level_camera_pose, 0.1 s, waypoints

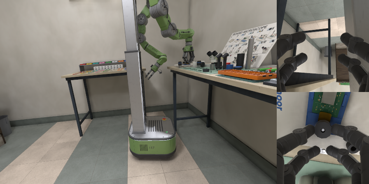R 489 74 1301, 0 100 0, 95 0 30, 21, tips 18 -18 147, 18 19 147, -18 12 145, -18 -12 145. L 89 210 1411, -66 74 14, -20 0 -98, 49, tips 18 33 147, 18 -33 146, -18 -33 146, -18 33 146. Base. Camera 943, -2 26 97, 100 8 0
R622519575500600500595500530021t500500500i500500500m500500500r500500500 L522553603434574514480500402049t500500500i500500500m500500500r500500500 B500500500

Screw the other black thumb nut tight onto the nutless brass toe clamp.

R622519575500600500595500531006t500503499i500496499m500499500r500501500 L522553603435574514480500402050i500499500m500499500r500499500
